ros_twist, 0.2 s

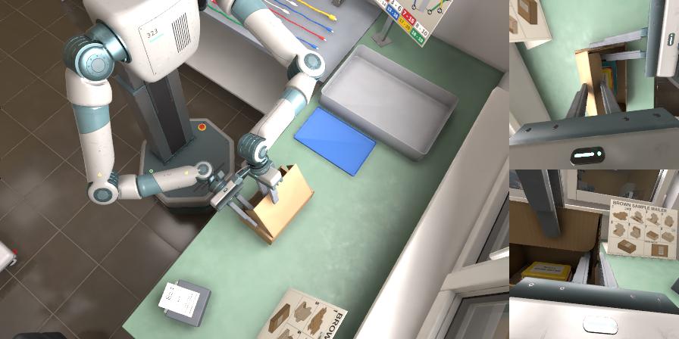R 661 -164 924, 99 2 -12, 2 -100 -2, 20. L 650 -85 993, 36 1 -93, -93 -3 -36, 31. Base. Camera 851 -450 2123, -25 32 -91, 74 67 4

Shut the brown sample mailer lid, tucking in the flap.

right_twist: {linear: {x: -0.059, y: 0.001, z: 0.010}, angular: {x: 0.00, y: 0.00, z: 0.00}}
right_gripper: {position: 0.026}
left_twist: {linear: {x: 0.000, y: 0.000, z: 0.000}, angular: {x: 0.00, y: 0.00, z: 0.00}}
left_gripper: {position: 0.030}
cmd_vel: {linear: {x: 0.000, y: 0.000}, angular: {z: 0.00}}
